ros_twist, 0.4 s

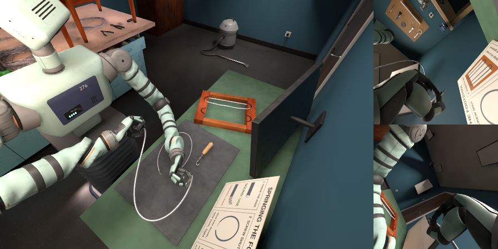R 375 63 345, 38 69 -62, -13 70 70, 0, tips 15 31 92, 16 42 92, 6 38 52. L 591 29 211, 99 -16 0, 14 90 -42, 0, tips 16 -31 90, 16 -42 91, 6 -38 52. Base. Camera 725 -188 834, -37 54 -76, 82 57 1

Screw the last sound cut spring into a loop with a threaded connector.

right_twist: {linear: {x: 0.000, y: 0.000, z: 0.000}, angular: {x: 0.00, y: 0.00, z: 0.00}}
right_gripper: {position: 0.000}
right_thumb: {thumb_x: 0.000, thumb_y: 0.000, thumb_z: 0.000}
right_index: {index_x: 0.000, index_y: 0.000, index_z: 0.000}
right_middle: {middle_x: 0.000, middle_y: 0.000, middle_z: 0.000}
left_twist: {linear: {x: 0.000, y: 0.000, z: 0.000}, angular: {x: 0.00, y: 0.00, z: 0.00}}
left_gripper: {position: 0.000}
left_thumb: {thumb_x: 0.000, thumb_y: 0.000, thumb_z: 0.000}
left_index: {index_x: 0.000, index_y: 0.000, index_z: 0.000}
left_middle: {middle_x: 0.000, middle_y: 0.000, middle_z: 0.000}
cmd_vel: {linear: {x: 0.000, y: 0.000}, angular: {z: 0.000}}
